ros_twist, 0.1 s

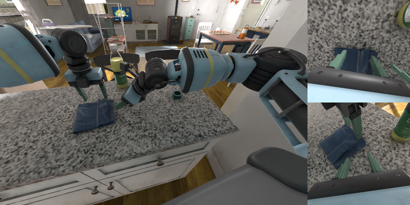R 559 1 955, 37 62 -69, 86 -51 1, 52. L 618 103 963, 1 2 -100, -15 -99 -2, 71. Camera 212 -28 1252, 69 -23 -69, -32 -95 0

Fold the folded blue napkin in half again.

right_twist: {linear: {x: 0.007, y: -0.055, z: -0.008}, angular: {x: 0.00, y: 0.00, z: 0.00}}
right_gripper: {position: 0.085}
left_twist: {linear: {x: 0.011, y: -0.007, z: -0.017}, angular: {x: -0.07, y: 0.02, z: -0.34}}
left_gripper: {position: 0.039}
